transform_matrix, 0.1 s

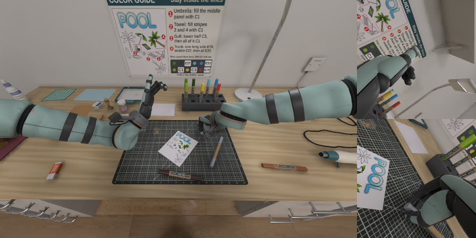R 613 -107 29, 0 0 -100, 93 36 0, 7, tips 12 28 104, 20 47 105, 5 47 105. L 606 34 241, 5 -89 46, -98 -13 -14, 0, tips 54 -80 67, 19 -58 82, 4 -59 87. Base. Head 0 23. Camera 276 0 431, 72 0 -69, 0 -100 0
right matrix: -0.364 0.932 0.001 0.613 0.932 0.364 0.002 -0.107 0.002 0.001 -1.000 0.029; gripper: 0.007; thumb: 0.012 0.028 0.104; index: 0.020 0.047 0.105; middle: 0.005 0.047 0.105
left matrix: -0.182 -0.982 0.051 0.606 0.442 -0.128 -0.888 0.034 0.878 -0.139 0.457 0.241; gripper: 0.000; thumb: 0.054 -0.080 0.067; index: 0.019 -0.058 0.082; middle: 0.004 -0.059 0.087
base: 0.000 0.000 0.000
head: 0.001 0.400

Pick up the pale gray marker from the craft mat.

right matrix: -0.359 0.933 -0.012 0.612 0.933 0.359 0.038 -0.108 0.039 0.002 -0.999 0.070; gripper: 0.000; thumb: 0.014 0.043 0.099; index: 0.019 0.040 0.103; middle: 0.004 0.040 0.102
left matrix: -0.209 -0.966 0.150 0.606 0.414 -0.227 -0.881 0.036 0.886 -0.122 0.448 0.243; index: 0.019 -0.058 0.083
